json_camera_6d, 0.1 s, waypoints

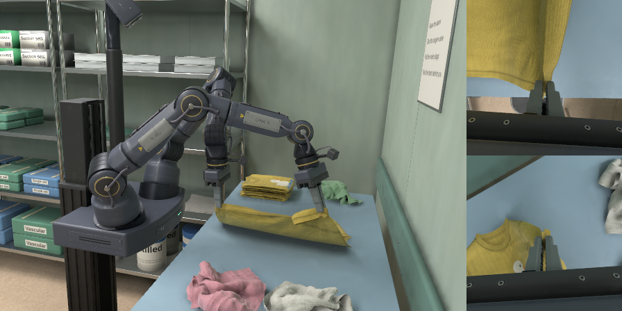R 252 149 1117, 28 96 3, -61 20 -76, 4. L -45 156 1264, 4 98 20, -32 20 -92, 5. Base. Camera 1409, 3 -97 -24
{"right": {"position": [0.252, 0.149, 1.117], "rotation": [0.739, -0.191, -0.647, -0.614, 0.205, -0.762], "gripper": 0.004}, "left": {"position": [-0.045, 0.156, 1.264], "rotation": [0.945, 0.025, -0.325, -0.324, 0.204, -0.924], "gripper": 0.005}, "base": [0.000, 0.000, 0.000]}

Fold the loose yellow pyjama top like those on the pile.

{"right": {"position": [0.256, 0.088, 1.128], "rotation": [0.749, -0.227, -0.622, -0.582, 0.225, -0.782], "gripper": 0.001}, "left": {"position": [-0.042, 0.113, 1.271], "rotation": [0.945, 0.025, -0.327, -0.325, 0.204, -0.923], "gripper": 0.007}, "base": [0.001, 0.000, 0.001]}
